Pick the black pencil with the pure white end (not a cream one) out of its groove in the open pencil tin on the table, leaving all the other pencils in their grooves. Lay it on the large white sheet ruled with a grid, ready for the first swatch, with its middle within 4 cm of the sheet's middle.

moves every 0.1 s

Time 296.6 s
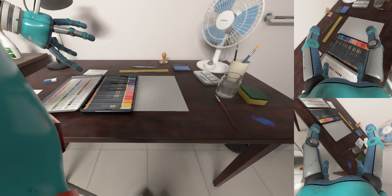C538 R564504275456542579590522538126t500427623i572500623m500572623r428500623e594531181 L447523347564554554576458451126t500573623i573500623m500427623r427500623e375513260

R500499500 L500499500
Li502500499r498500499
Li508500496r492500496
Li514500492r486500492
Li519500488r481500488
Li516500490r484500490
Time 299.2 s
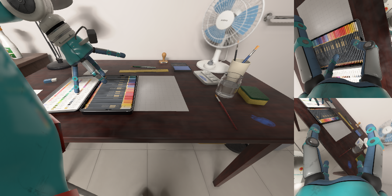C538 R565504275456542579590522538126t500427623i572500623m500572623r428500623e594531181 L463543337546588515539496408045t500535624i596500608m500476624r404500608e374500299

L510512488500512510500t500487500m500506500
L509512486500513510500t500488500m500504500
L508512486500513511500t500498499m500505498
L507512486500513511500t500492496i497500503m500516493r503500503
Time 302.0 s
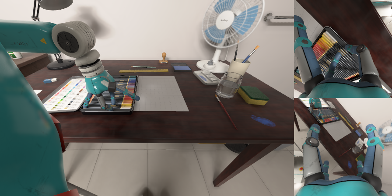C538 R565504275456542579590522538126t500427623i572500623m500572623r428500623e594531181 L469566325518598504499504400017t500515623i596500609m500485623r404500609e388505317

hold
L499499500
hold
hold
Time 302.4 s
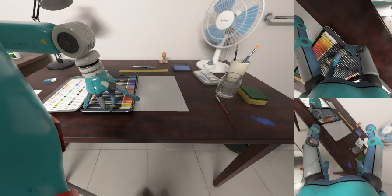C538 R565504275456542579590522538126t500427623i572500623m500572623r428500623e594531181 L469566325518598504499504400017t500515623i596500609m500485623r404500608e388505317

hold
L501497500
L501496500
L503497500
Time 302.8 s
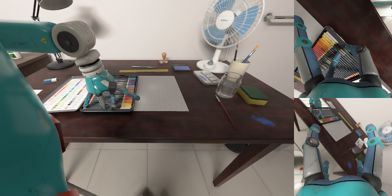C538 R565504275456542579590522538126t500427623i572500623m500572623r428500623e594531181 L469565325519598504499504400017t500515623i596500609m500485623r404500608e388505317

L504499499
L503500499
L501501500
L500501500
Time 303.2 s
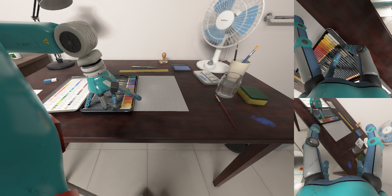C538 R565504275456542579590522538126t500427623i572500623m500572623r428500623e594531181 L471566325519598504500504400017t500515623i596500609m500485623r404500608e389506318

L500501500
hold
hold
hold
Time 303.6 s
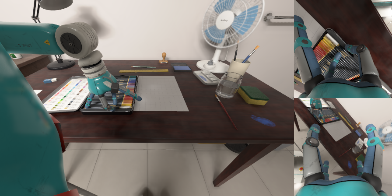C538 R565504275456542579590522538126t500427623i572500623m500572623r428500623e594531181 L471566325518598504499504400017t500515623i596500609m500485623r403500608e389506318

hold
hold
hold
hold
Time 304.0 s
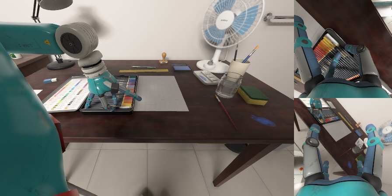C538 R565504275456542579590522538126t500427623i572500623m500572623r428500623e594531181 L471566325518598504499504400017t500515623i596500609m500485623r403500608e389506318

L500498500r501500501
hold
L500499500
L500500500
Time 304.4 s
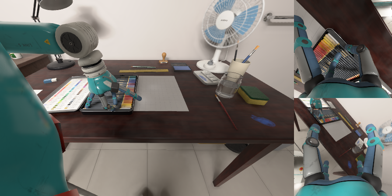C538 R565504275456542579590522538126t500427623i572500623m500572623r428500623e594531181 L471566325518598504499504400017t500515623i596500609m500485623r404500608e389506318

hold
L500500500
hold
hold
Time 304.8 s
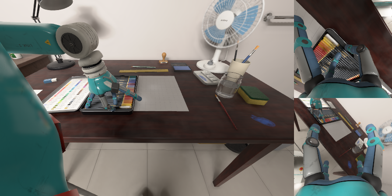C538 R565504275456542579590522538126t500427623i572500623m500572623r428500623e594531181 L471566325518598504499504400017t500515623i596500609m500485623r403500608e389507318

hold
hold
L499498500500500499500
L499497500
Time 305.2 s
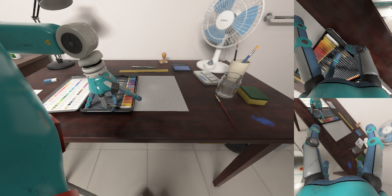C538 R565504275456542579590522538126t500427623i572500623m500572623r428500623e594531181 L471566326519598503499504400017t500515623i596500609m500485623r403500608e389506318

L498497499
L498498499
L498499500
L499500500
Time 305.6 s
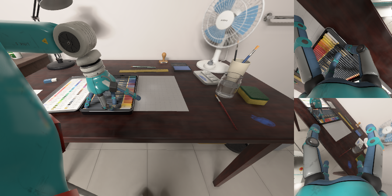C538 R565504275456542579590522538126t500427623i572500623m500572623r428500623e594531181 L470565325519598503499504400017t500515623i596500609m500485623r404500609e388505317

L500501500
L500501499
hold
hold
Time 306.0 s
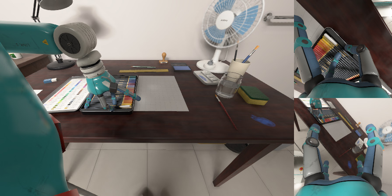C538 R565504275456542579590522538126t500427623i572500623m500572623r428500623e594531181 L470566325519598504499504400017t500515623i596500609m500485623r404500608e388506317

hold
hold
hold
hold
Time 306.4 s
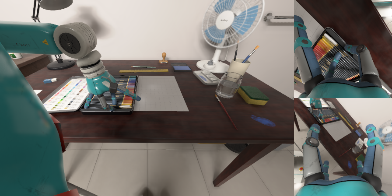C538 R565504275456542579590522538126t500427623i572500623m500572623r428500623e594531181 L470566325519598503499504400017t500515623i596500609m500485623r404500608e388506317

Lt500496500m500505500
L500500499500500499500
Lt500497500m500505500
Lt500501500m500506500
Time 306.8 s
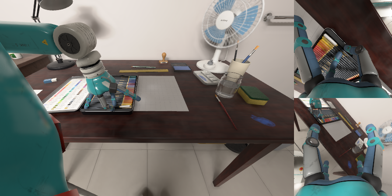C538 R564504275456542579590522538126t500427623i572500623m500572623r428500623e594531181 L470566325519598503499504400011t500513623i596500609m500489623r403500608e388506317

Lt500502500m500505500
Lm500506500
Lt500499500m500503499
Lt500495498i499500501m500506496r502500502
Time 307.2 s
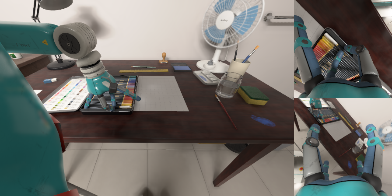C538 R564504275456542579590522538126t500427623i572500623m500572623r428500623e594531181 L470566325519598503499504400008t500514623i596500609m500493624r403500608e388506317

Lt500491496i495500504m500510493r505500504
Lt500490495m500513492
Li495500504r505500504
Lt500490495i495500504m500510494r505500504
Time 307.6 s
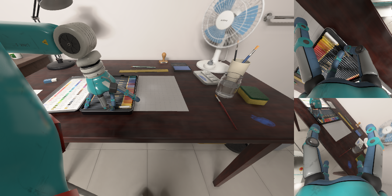C538 R565504275456542579590522538126t500427623i572500623m500572623r428500623e594531181 L470566325519598503499504400003t500513623i592500612m500496621r404500608e388506317

Lt500498499i495500504m500503498
Li494500504m500504497r505500504
Lt500499500i494500504m500506497r505500504
Lt500497499i495500503m500507496r505500504
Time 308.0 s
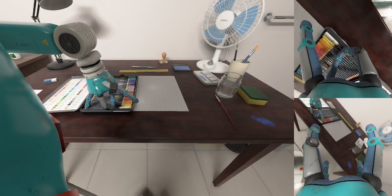C538 R564504275456542579590522538126t500427623i572500623m500572623r428500623e594531181 L470566325519598504500504400000t500508621i585500617m500498621r405500609e388506317

Lt500496498i495500503m500508495
Li495500503m500509494r505500504
Lt500497498i498500501m500507495r504500503
Lt500501500i505500497m500500498r502500502
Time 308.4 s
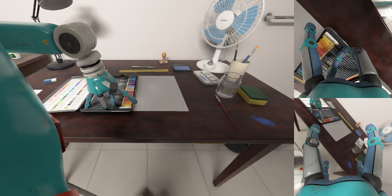C538 R565504275456542579590522538126t500427623i572500623m500572623r428500623e594531181 L470566325519598504500504400000t500507621i580500620m500498621r405500609e388506317

L500499499t500505502i511500493m500492502r500500501
L499497499500501498500t500507503i511500493m500489503
L499496499i510500493r499500499
Lt500503501i506500495r501500501
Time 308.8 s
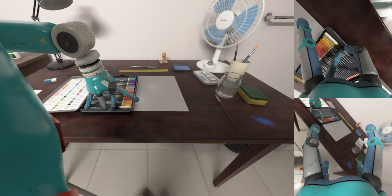C538 R564504275456542579590522538126t500427623i572500623m500572623r428500623e594531181 L470565325520598503499504400011t500513623i592500613m500489623r405500610e387505317

L500498500500500499500m500497500r498500498
Li503500497
L500499500i503500497
L500500500i503500497r498500498
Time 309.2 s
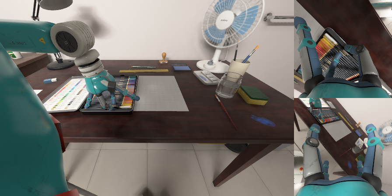C538 R564504275456542579590522538126t500427623i572500623m500572623r428500623e594531181 L470565325521598503499504400015t500514623i593500611m500486623r405500610e387505317

L500501500i502500498r498500497
L500501500
L500501500r498500497
Li502500498r501500500
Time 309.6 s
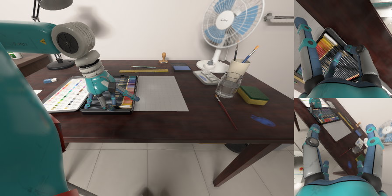C538 R564504275456542579590522538126t500427623i572500623m500572623r428500623e594531181 L470566325520598503499504400015t500514623i592500612m500486623r404500609e387505317

Lr501500500
Li502500498r501500500
Li505500496
L500501500499500499500t500498499m500502499r498500498
L500501500496500500500t500495498i503500497m500507497r499500500e500504498
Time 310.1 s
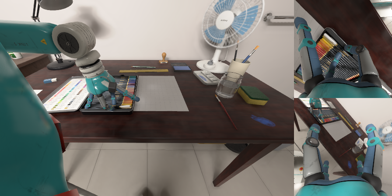C538 R565504275456542579590522538126t500427623i572500623m500572623r428500623e594531181 L470566325520598503499503400015t500514623i594500611m500486623r405500610e388505317

L500501500496500500500t500491496i498500501m500512494r503500503e501503499
L500501500498500500500t500492496i495500504m500511494r506500505
L500501499499500500500i495500504m500508496r506500505
Lt500499500i496500503m500501500r506500505
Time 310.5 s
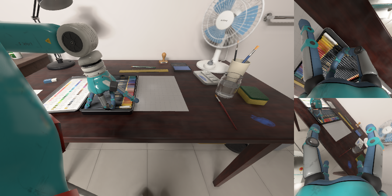C538 R564504275456542579590522538126t500427623i572500623m500572623r428500623e594531181 L470566325518598499499499400000t500506620i588500615m500496618r405500610e389506318

Lt500501501i499500501m500499501r506500505
L500500500t500500501
hold
Lt500501500i501500499m500499501r503500503
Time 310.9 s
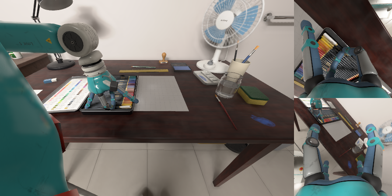C538 R565504275456542579590522538126t500427623i572500623m500572623r428500623e594531181 L470566325518598499499499400000t500507621i587500616m500495619r405500610e389506318

Lt500509502i504500497m500490503r501500500
L500498499t500518502i507500495m500480504r499500499
L500497499t500521502m500477503
L500496500i504500497r498500498
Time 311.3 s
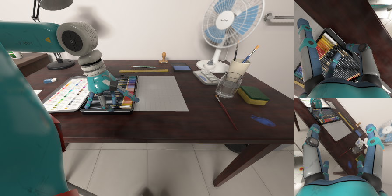C538 R565504275456542579590522538126t500427623i572500623m500572623r428500623e594531181 L470566325518598499499499400023t500519623i590500614m500483622r406500610e389505318

L500495500i505500496
L500493500t500502500m500496500r496500497
L500491499i503500497r498500498
L500491500r498500498
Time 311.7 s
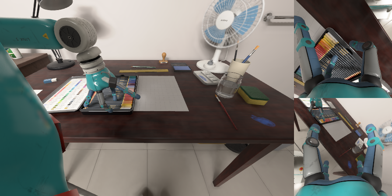C538 R564504275456542579590522538126t500427623i572500623m500572623r428500623e594531181 L470564325519598499499499400046t500530623i595500610m500470623r405500610e388504318

L500491500
L500493500
Li502500498
hold
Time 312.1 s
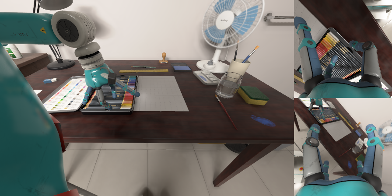C538 R564504275456542579590522538126t500427623i572500623m500572623r428500623e594531181 L470561325519598499499499400046t500530623i593500612m500470623r404500609e388503319

Li502500498
hold
Lt500502501i503500497m500498501
Lt500511503m500489503
Lt500526504m500474504
Lt500537500i502500498m500465500
